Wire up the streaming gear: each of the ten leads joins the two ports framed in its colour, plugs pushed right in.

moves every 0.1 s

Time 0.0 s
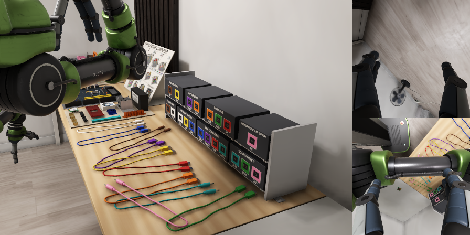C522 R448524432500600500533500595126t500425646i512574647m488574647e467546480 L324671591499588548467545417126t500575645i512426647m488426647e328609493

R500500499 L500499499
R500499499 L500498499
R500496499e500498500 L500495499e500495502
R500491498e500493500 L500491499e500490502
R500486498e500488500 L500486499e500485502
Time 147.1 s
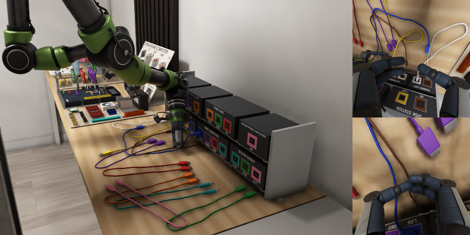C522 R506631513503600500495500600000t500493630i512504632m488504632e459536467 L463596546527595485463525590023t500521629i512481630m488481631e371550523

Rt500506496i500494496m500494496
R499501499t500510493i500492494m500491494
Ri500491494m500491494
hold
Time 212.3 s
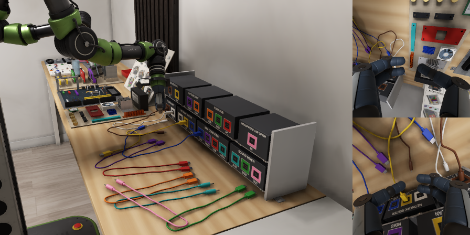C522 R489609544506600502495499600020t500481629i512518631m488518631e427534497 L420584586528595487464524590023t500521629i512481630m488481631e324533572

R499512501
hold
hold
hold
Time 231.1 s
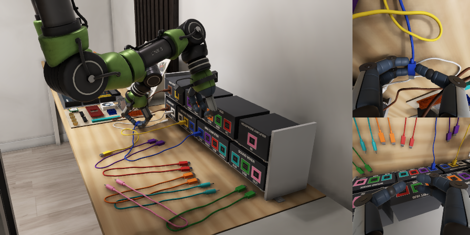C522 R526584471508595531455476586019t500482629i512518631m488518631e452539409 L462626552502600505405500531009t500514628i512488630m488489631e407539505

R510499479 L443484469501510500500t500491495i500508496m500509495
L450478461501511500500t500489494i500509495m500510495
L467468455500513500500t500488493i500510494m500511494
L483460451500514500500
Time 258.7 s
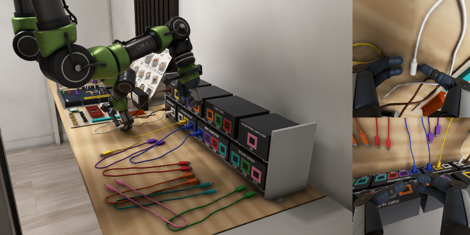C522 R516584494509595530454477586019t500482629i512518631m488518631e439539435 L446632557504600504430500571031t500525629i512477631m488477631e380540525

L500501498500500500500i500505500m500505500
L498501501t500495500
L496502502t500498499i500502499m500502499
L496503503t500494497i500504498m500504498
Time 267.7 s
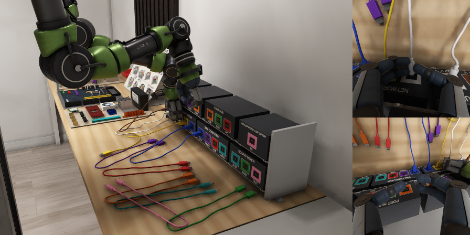C522 R516584494509595530454477586019t500482629i512518631m488518631e439539435 L503618548512599489469514594004t500512628i512490631m488491630e420532529

L505499503
L505499503t500493496i500508495m500507496
L505499502t500492495i500509494
Lt500491495i500510494m500509495
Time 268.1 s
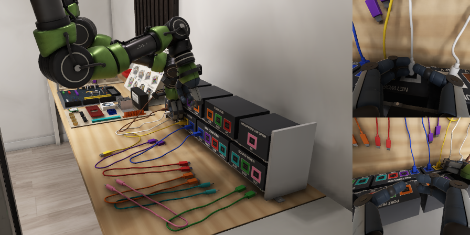C522 R516584494509595530454477586019t500482629i512518631m488518631e439539435 L503618548511599489469514594004t500511628i512490631m488491630e422531530

hold
hold
L505498502t500490494i500511493m500510494
L506498503t500486491i500514491m500513492
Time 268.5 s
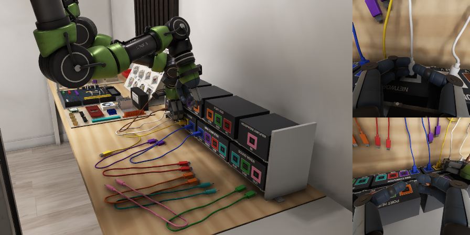C522 R516584494509595530454477586019t500482629i512518631m488518631e439539435 L503619548511599489469514594004t500511628i512490631m488491630e422531530

L508497504
L510497504i500515490m500514491
L511497505
L513496505t500486490i500514492m500514492
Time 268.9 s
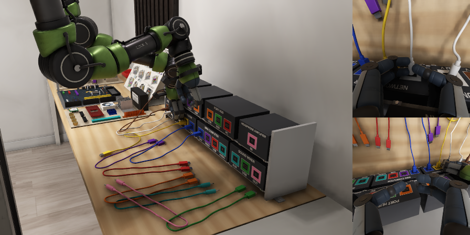C522 R515584494509595531454477586019t500482629i512518631m488518631e439539435 L504619549513599490469514594003t500510627i512490630m488490630e423530530

hold
L512496505
hold
hold
L505498502
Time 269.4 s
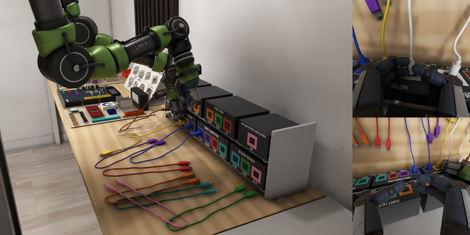C522 R515584494509595531454477586019t500482629i512518631m488518631e439539435 L505618549513599490469514594002t500509626i512489630m488490630e423530530

L499499499t500490493i500511494m500511494
L498499499t500496498i500504498m500504498
Lt500501500i500499500m500499500
Lt500502500i500498500m500498500
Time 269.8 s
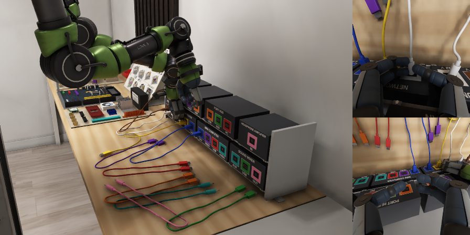C522 R516584494508595530454477586019t500482629i512518631m488518631e439539435 L504618549513599489469514594004t500510627i512488631m488490631e422531530

Lt500503500i500497500m500497500
Lt500504500i500496500m500496500
Lt500507502i500494500m500493500
Lt500507503i500496500
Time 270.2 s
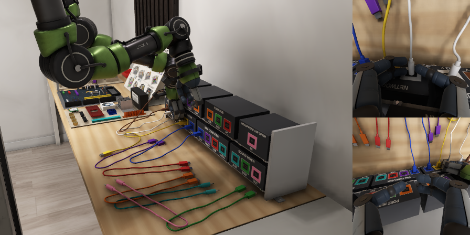C522 R516584494509595530454477586019t500482629i512518631m488518631e439539435 L504618548513599489469514594016t500516627i512483631m488484631e422531530

Lt500504502
Lm500499500
L499498499
L497489498
L493480496500497501500t500502501i500498500m500498500
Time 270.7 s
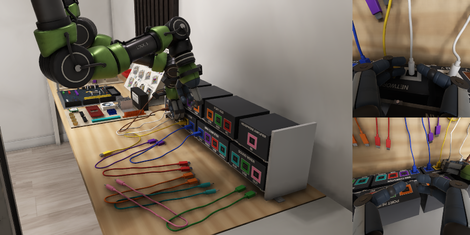C522 R516584494509595530454477586019t500482629i512518631m488518631e439539435 L504618548513599489469514594020t500519629i512482631m488482631e421531530

L484478489500486501500
L476483482501475501500
L471490477501465502500t500501500
L470495476501460502500
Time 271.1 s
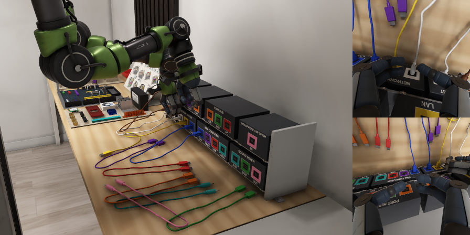C522 R516584494509595530454477586019t500482629i512518631m488518631e439539435 L498611543514599493447513584023t500521630i512480631m488480631e415534528

L471498477501458502500
L472499478501458502500
L473499479499459497500
L474499480498459492500
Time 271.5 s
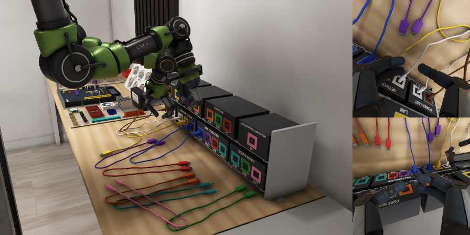C522 R516584494509595530454477586019t500482629i512518631m488518631e439539435 L490611537514599500417512554024t500521630i512480631m488480631e411535526

L474500481496459489500
L476499483495459490500
L478499484494458493500
L480499484494458497500
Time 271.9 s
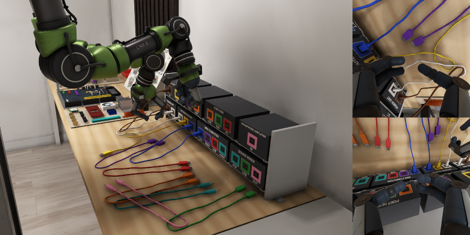C522 R516584494509595530454477586019t500482629i512518631m488518631e439539435 L481611530525597507403525502024t500521630i512480631m488480631e399538526

L481500484494457501500
L481500485493458504500
L481499485493458508500
L481499484493459511500
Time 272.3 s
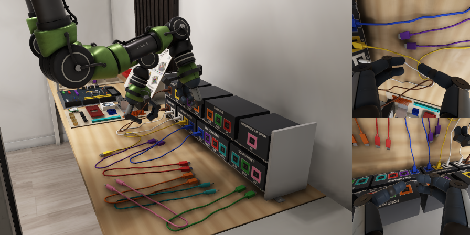C522 R516584494508595530454477586019t500482629i512518631m488518631e439539435 L475611525519598510412522459024t500521630i512480631m488480631e394539526

L480499483494460513500
L479499483495460514500
L478499483496459510500
L478499483497458506500
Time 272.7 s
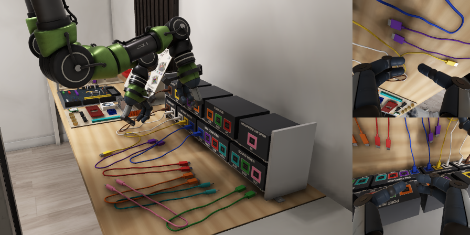C522 R516584494509595530454477586019t500482629i512518631m488518631e439539435 L468611519500600508439506421024t500521630i512480631m488480631e393539526

L477499482498457502500
L476499482498457501500
L475499481498457500500
L474499481498457499500
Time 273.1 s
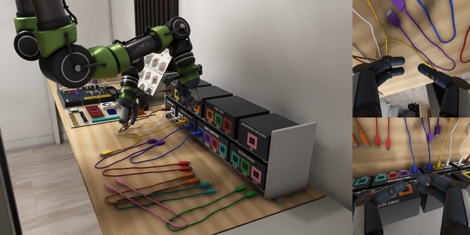C522 R516584494509595530454477586019t500482629i512518631m488518631e439539435 L460611512493600503492503400024t500521630i512480631m488480631e380540526

L473499479499457499500
L472500478499458499500
L472501478499461499500
L473502479499466499500
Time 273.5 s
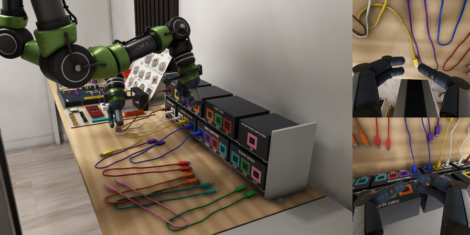C522 R516584494509595530454477586019t500482629i512518631m488518631e439539435 L450611505493600499541502409024t500521630i512480631m488480631e363538527

L477505483499473499500
L483507487499479499500
L490506492
L496503496499494499500
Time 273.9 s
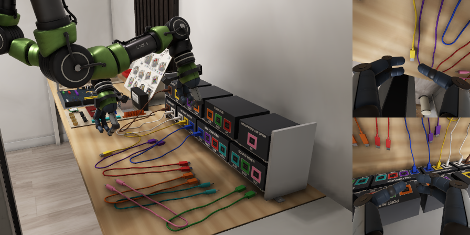C522 R516584494509595530454477586019t500482629i512518631m488518631e439539435 L444613500494600496564501423024t500521630i512480631m488480631e354535531

hold
hold
L499500500
hold
L498503500t500505500i500495500m500495500
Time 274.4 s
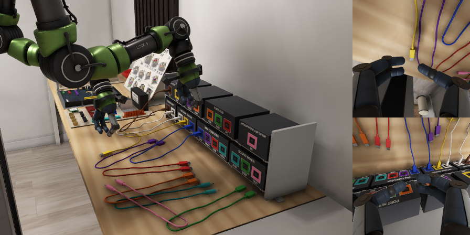C522 R516584494509595530454477586019t500482629i512518631m488518631e439539435 L444613499495600495565500424024t500521630i512480631m488480631e353535531

L497508500501500500500
L496515501
L496523501501499499500
L496529501501498499500
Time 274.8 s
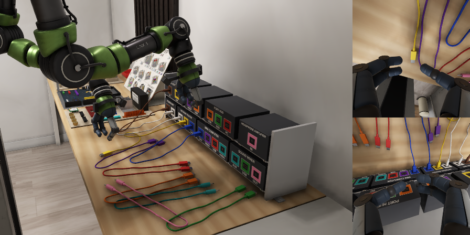C522 R516584494509595530454477586019t500482629i512518631m488518631e439539435 L443617500495600496565500424033t500526630i512475631m488475631e354535532

L497531500
L498529500
L499526500
L499520500
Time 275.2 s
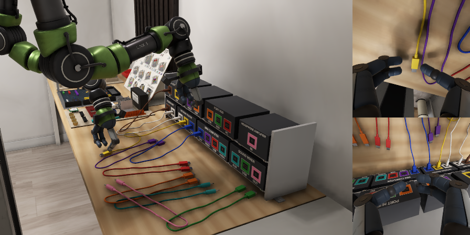C522 R516584494509595530454477586019t500482629i512518631m488518631e439539435 L442628500496600497567500425034t500526630i512475631m488475631e356536531

L499514500
L499508499
L501504497
L502503496
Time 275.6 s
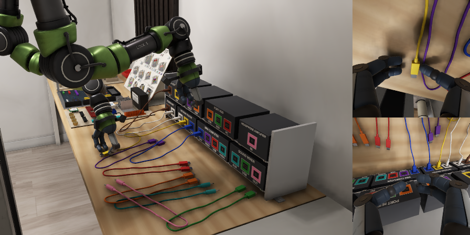C522 R516584494509595530454477586019t500482629i512518631m488518631e439539435 L443631500496600497567500425033t500525629i512475631m488475631e358537531

L504502495
L505502494t500503502
L505502493t500505503
Lt500502502i500501499m500501499
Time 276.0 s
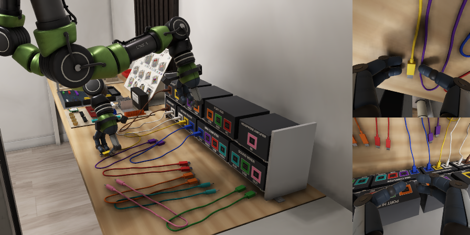C522 R516584494509595530454477586019t500482629i512518631m488518631e439539435 L444631498496600497567500425030t500522627i512475631m488475631e360537531

L500502498t500498500i500505498m500505498
L498503500t500500502i500504500m500504500
L496504502t500498500i500503499m500503499
L496504503t500491496i500508497m500508497
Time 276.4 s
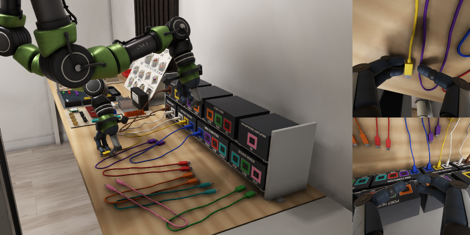C522 R516584494509595530454477586019t500482629i512518631m488518631e439539435 L445632498496600496567500425024t500520627i512479630m488479630e360537531

Lt500499501i500502500m500502500
L496504502t500493498i500506498m500506498
Lt500506505i500497502m500497502
Lt500507506
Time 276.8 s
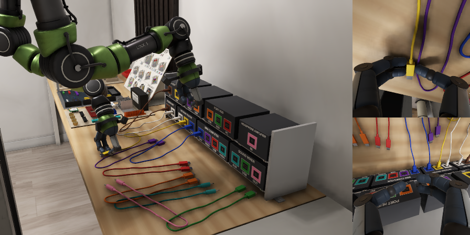C522 R516584494509595530454477586019t500482629i512518631m488518631e439539435 L445632498496600496567500425014t500515625i512484629m488483629e360537531

Lt500509507
Lt500510507
Lt500511507
Lt500500504i500505500m500505500
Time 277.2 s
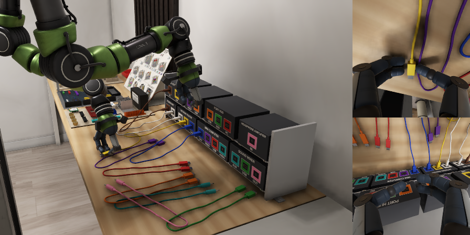C522 R516584494509595530454477586019t500482629i512518631m488518631e439539435 L444632498497600496567499425020t500517627i512480630m488480630e360537531

L498503500t500499503
L498502500t500498502
Lt500502502i500505500m500505500
L497502501i500505500m500505500
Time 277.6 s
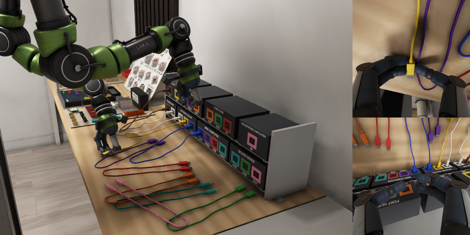C522 R516584494509595530454477586019t500482629i512518631m488518631e439539435 L445631498497600496567499425013t500515628i512485630m488484630e360537531

Lt500502501i500500501m500499500
Lt500496499i500503498m500503498
Lt500490496i500506496m500506496
Lt500486493i500510494m500511495
